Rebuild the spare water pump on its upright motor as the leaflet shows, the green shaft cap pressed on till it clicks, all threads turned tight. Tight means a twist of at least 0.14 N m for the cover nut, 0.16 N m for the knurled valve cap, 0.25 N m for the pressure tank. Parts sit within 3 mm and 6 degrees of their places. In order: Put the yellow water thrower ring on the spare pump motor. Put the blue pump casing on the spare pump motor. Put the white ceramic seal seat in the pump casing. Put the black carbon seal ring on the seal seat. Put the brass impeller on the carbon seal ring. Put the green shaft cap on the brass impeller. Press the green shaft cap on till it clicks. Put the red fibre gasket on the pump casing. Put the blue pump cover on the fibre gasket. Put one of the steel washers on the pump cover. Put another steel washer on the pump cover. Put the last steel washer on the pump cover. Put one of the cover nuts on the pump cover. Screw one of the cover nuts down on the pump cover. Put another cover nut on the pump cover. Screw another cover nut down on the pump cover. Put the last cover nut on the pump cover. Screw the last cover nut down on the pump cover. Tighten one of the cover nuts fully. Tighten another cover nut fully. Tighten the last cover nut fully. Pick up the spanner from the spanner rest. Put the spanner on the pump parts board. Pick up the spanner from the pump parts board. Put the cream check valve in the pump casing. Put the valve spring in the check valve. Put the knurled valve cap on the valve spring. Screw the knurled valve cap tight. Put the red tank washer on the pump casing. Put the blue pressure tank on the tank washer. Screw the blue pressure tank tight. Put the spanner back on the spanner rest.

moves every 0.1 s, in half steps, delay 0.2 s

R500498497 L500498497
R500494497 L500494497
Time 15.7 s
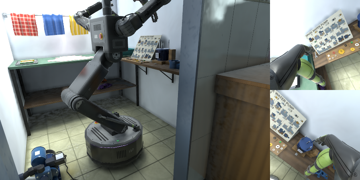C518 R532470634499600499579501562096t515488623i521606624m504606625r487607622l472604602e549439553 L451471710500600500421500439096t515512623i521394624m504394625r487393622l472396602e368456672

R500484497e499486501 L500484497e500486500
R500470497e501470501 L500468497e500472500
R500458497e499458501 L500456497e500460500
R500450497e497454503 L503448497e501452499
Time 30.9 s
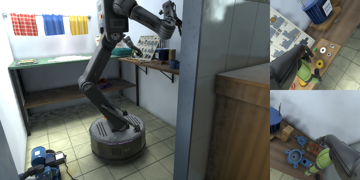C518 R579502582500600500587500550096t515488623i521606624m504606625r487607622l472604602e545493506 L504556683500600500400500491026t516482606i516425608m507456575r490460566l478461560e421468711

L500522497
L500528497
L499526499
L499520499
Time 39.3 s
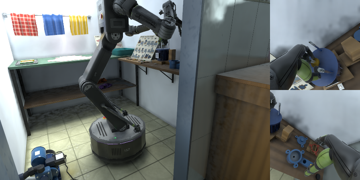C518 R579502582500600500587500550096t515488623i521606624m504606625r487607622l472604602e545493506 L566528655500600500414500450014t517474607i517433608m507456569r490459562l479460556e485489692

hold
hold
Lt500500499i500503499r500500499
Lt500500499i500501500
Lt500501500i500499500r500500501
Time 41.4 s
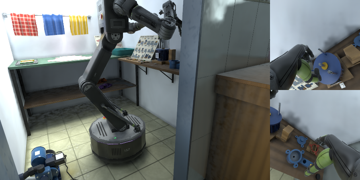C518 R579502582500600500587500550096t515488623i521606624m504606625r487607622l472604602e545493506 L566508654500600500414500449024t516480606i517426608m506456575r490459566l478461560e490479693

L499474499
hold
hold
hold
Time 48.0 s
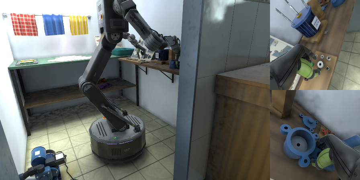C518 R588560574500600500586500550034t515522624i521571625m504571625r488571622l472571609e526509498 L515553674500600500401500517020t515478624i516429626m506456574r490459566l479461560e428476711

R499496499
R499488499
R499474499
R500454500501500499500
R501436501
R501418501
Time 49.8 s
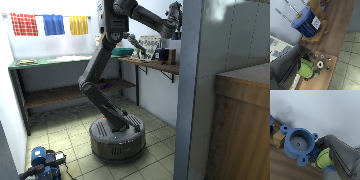C518 R592500592500600500586500550034t516522624i521571626m504570625r488570621l472569609e550490517 L516553674500600500401500517020t515478624i516429626m506456574r490459566l479461560e428476711

R470484580
R466494579
R465496577
R465498577
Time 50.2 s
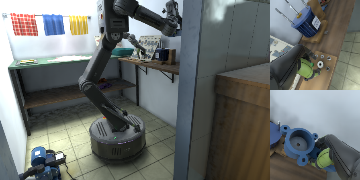C518 R587497610499600499586501550034t516522624i521571626m504570625r488570621l472569609e553488534 L515553674500600500401500517020t515478624i516429626m506456574r490459566l479461560e428476711

R465496577t499535487l501498500
R465498577e504476558
R465496575e512456546
R466498570e506458548
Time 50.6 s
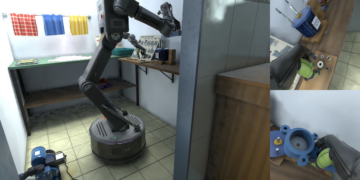C518 R580498627499600499586501550034t516522624i521571626m504570625r488570621l472569609e553486548 L515553674500600500401500517020t515478624i516429626m506456574r490459566l479461560e428476711

R470500562e496476549
R481514539e491498532
R491520516e492510512
hold
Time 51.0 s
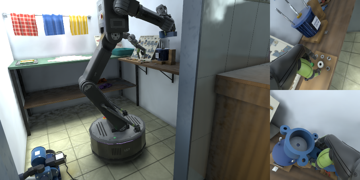C518 R574501641499600499586501550034t516522624i521571626m504570625r488570621l472569609e553481557 L515553674500600500401500517020t515478624i516429626m506456574r490459566l479461560e428476711

R499498496
hold
hold
R501504499507496502500
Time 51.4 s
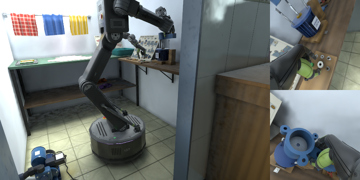C518 R574503641499600500587501550034t516522624i521571626m504570625r488570621l472569609e553482557 L516553674500600500401500517020t515478624i516429626m506456574r490459566l479461560e428476711

R506514497512492505500t498535487r500497500
R506520495510494505500
R502518496505496503500
R497518497
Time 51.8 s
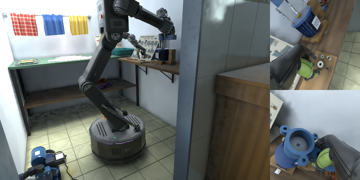C518 R575506641497600505585500553034t515522624i521570626m504571626r488571622l472570610e552485554 L515553674500600500401500517020t515478624i516429626m506456574r490459566l479461560e428476711

R497516497m501490496r500495499
R497506497
hold
hold
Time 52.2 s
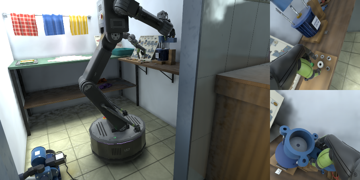C518 R575511641496600506584500554034t515522624i521570626m504571625r487570622l472570610e551488553 L515553674500600500401500517020t515478624i516429626m506456574r490459566l479461560e428476711

hold
R499496499501502499500
R499500499501504499500
R496506498500504500500
R497508497
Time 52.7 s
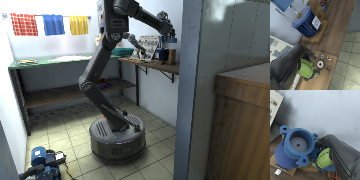C518 R575511641497600506585499553034t515522624i521570625m504571625r487570622l472570610e551488553 L515553674500600500401500517020t515478624i516429626m506456574r490459566l479461560e428476711

R499510499
R500510497
R497510497
R497508497
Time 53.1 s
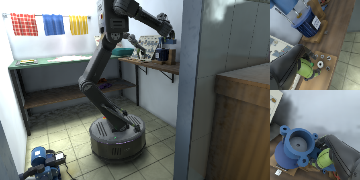C518 R575515642497600506585500552034t515522624i521570625m504571625r487570622l472570610e550490553 L515553674500600500401500517020t515478624i516429626m506456574r490459566l479461560e428476711

R497512497
R499516496
R499520496
R499520499
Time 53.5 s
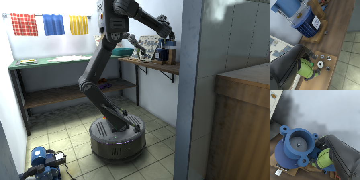C518 R575519641497600506585500552034t515522624i521570625m504571625r487570622l472570610e549492552 L515553674500600500401500517020t515478624i516429626m506456574r490459566l479461560e428476711

R499522499
R499518499
R499508496
hold
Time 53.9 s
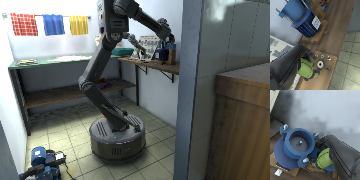C518 R575525642497600505585500552034t515522624i521570625m504571625r487570622l472570610e548495551 L515553674500600500401500517020t515478624i516429626m506456574r490459566l479461560e428476711

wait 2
R499500499t499518496i500490498m501495499r500498500l500499500
Rt500500501i500499500m500499500r500499500l500499500
R497500497t500498500i500502500m500502500r500502500l500502500
Rt500497500i500504500m500504500r500504500l500505500
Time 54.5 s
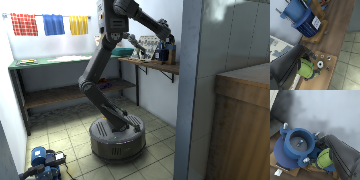C518 R575525642497600506585500552035t515521624i521571626m504571625r487571622l472570610e548495551 L515553674500600500401500517020t515478624i516429626m506456574r490459566l479461560e428476711

Rt500491499i500510500m500511500r500507500l499510500
Rt500489499i500512500m500512500r500511500l500514500
Rt500493500i500508500m500507500
Rt500498500i500502500l501505499
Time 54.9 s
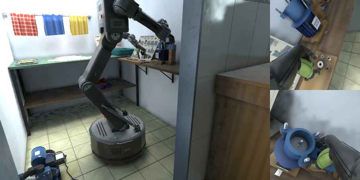C518 R574526642497600506585500552049t515515624i521578626m504578626r487576622l472577610e548495551 L515553674500600500401500517020t515478624i516429626m506456574r490459566l479461560e428476711

R500498497
Rt500502500
R500486497
R499468499e511482503
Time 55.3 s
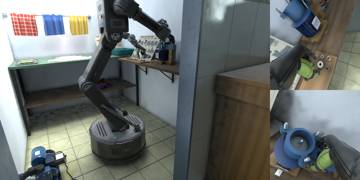C518 R575526641497600506585500552057t515510624i521582626m504583626r487583622l472585609e548495551 L515553674500600500401500517020t515478624i516429626m506456574r490459566l479461560e428476711

R497448497
R499436496
R500430497
R499428499
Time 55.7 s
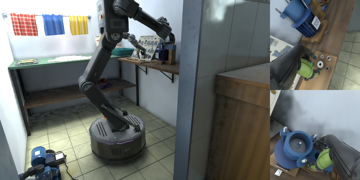C518 R574518641497600506585500552056t515511624i521582626m504583626r487583622l472585609e550491552 L515553674500600500401500517020t515478624i516429626m506456574r490459566l479461560e428476711

R499434484
R501446462499500499500
R504464432
R507484403497502500500e514498423
